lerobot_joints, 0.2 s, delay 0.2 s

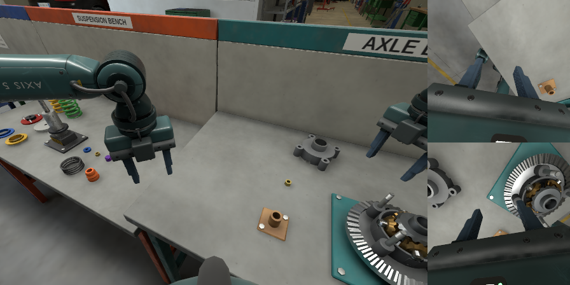R joints 122 74 -115 106 -80 94 -82, 407 -390 171, -1 0 -100, -93 -38 1, 66. L joints 110 40 -101 117 -76 85 -85, 386 133 164, 0 0 -100, 36 -93 0, 58. Torso joints 356. Base. Camera 114 0 474, 77 0 -64, 0 -100 0
{"right_j1.pos": 122.2, "right_j2.pos": 74.4, "right_j3.pos": -115.2, "right_j4.pos": 106.0, "right_j5.pos": -80.1, "right_j6.pos": 93.8, "right_j7.pos": -82.1, "right_grip.pos": 60, "left_j1.pos": 110.0, "left_j2.pos": 40.3, "left_j3.pos": -101.1, "left_j4.pos": 116.7, "left_j5.pos": -75.7, "left_j6.pos": 85.3, "left_j7.pos": -84.9, "left_grip.pos": 53, "t1.pos": 356.3, "forward.pos": 0.0, "left.pos": 0.0, "turn_left.pos": 0.0}

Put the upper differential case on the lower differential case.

{"right_j1.pos": 111.1, "right_j2.pos": 56.0, "right_j3.pos": -114.8, "right_j4.pos": 81.8, "right_j5.pos": -77.6, "right_j6.pos": 84.8, "right_j7.pos": -91.4, "right_grip.pos": 60, "left_j1.pos": 110.0, "left_j2.pos": 40.4, "left_j3.pos": -101.1, "left_j4.pos": 116.6, "left_j5.pos": -75.6, "left_j6.pos": 85.3, "left_j7.pos": -84.9, "left_grip.pos": 53, "t1.pos": 356.1, "forward.pos": 0.2, "left.pos": 0.1, "turn_left.pos": 0.0}
